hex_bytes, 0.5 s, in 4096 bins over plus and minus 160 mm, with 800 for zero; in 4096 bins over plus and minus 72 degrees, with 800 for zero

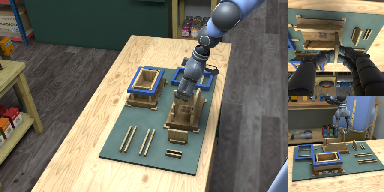R 95 820 1027, -32 94 5, -29 -5 -96, 4, tips 0 -14 176, 15 12 178, -15 12 178. Base. Camera 993, -4 62 78, 100 7 0

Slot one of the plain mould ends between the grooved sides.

8088148717F48027E5FFF800800800800800800800800800800800800
